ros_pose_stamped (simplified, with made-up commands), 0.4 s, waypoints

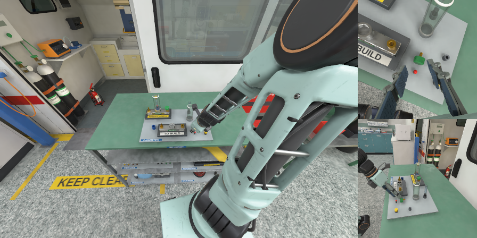R 438 -85 79, 51 -4 -86, 43 -85 30, 48. Camera -1 117 629, 69 -16 -71, -22 -98 0
pose: {position: {x: 0.4378, y: -0.0849, z: 0.0787}, orientation: {x: 0.928, y: 0.258, z: 0.252, w: 0.091}}
gripper: {position: 0.0481}

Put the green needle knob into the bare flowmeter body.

pose: {position: {x: 0.4375, y: -0.0874, z: 0.0768}, orientation: {x: 0.940, y: 0.184, z: 0.278, w: 0.073}}
